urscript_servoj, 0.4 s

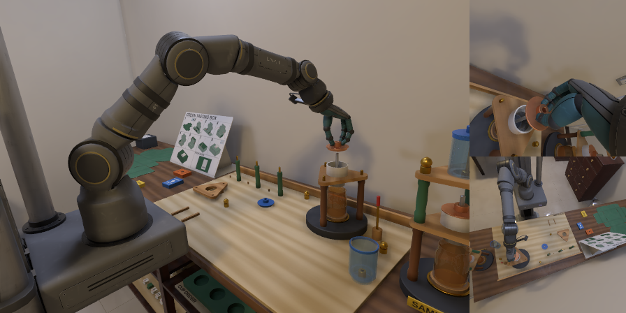R joints 37 38 29 73 -39 38 31, 621 -198 270, 1 -2 -100, 88 -47 2, 14, tips 13 25 104, 18 53 105, 3 51 105. Torso joints 569. Base. Camera -94 -618 492, 60 74 -30, 76 -65 -8
servoj([0.6489, 0.6719, 0.5004, 1.2727, -0.6756, 0.6681, 0.5470])
rq_move(209)
set_thumb([0.013, 0.025, 0.104])
set_index([0.018, 0.053, 0.105])
set_middle([0.003, 0.051, 0.105])
set_torso([0.569])
set_base([0.000, 0.000, 0.0000])

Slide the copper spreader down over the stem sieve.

servoj([0.6119, 0.6485, 0.4455, 1.3384, -0.7390, 0.5951, 0.6231])
rq_move(253)
set_thumb([0.013, 0.035, 0.101])
set_index([0.018, 0.047, 0.103])
set_middle([0.003, 0.048, 0.104])
set_base([0.000, 0.000, 0.0001])
